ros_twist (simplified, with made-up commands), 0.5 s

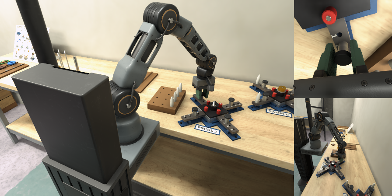R 445 -225 923, -1 0 -100, -65 76 0, 27. Base. Camera -430 -374 1465, 74 40 -54, 45 -89 -5

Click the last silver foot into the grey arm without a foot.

twist: {linear: {x: -0.001, y: 0.000, z: -0.030}, angular: {x: 0.00, y: 0.00, z: 0.00}}
gripper: {position: 0.019}
cmd_vel: {linear: {x: 0.000, y: 0.000}, angular: {z: 0.000}}
